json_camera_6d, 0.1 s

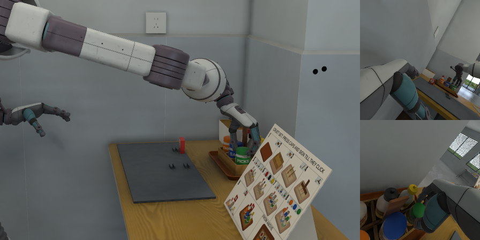R 231 103 1917, -2 97 25, 79 17 -59, 43, tips 21 26 153, 35 90 155, 8 89 154. L -493 16 2049, 84 48 -26, -50 47 -73, 119, tips 21 14 152, 30 -130 154, 6 -130 154. Base. Camera 672, 2 -97 -25
{"right": {"position": [0.231, 0.103, 1.917], "rotation": [0.618, -0.185, 0.764, 0.786, 0.169, -0.595], "gripper": 0.043, "thumb": [0.021, 0.026, 0.153], "index": [0.035, 0.090, 0.155], "middle": [0.008, 0.089, 0.154]}, "left": {"position": [-0.493, 0.016, 2.049], "rotation": [0.230, -0.737, -0.635, -0.495, 0.473, -0.729], "gripper": 0.119, "thumb": [0.021, 0.014, 0.152], "index": [0.030, -0.130, 0.154], "middle": [0.006, -0.130, 0.154]}, "base": [0.000, 0.000, 0.000]}

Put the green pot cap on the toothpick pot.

{"right": {"position": [0.231, 0.118, 1.921], "rotation": [0.617, -0.181, 0.766, 0.787, 0.171, -0.593], "gripper": 0.028, "thumb": [0.025, 0.063, 0.142], "index": [0.032, 0.070, 0.150], "middle": [0.008, 0.071, 0.148]}, "left": {"position": [-0.491, 0.016, 2.050], "rotation": [0.232, -0.737, -0.635, -0.496, 0.472, -0.729], "gripper": 0.119, "thumb": [0.021, 0.014, 0.152], "index": [0.030, -0.130, 0.154], "middle": [0.006, -0.130, 0.154]}, "base": [0.000, 0.000, 0.000]}
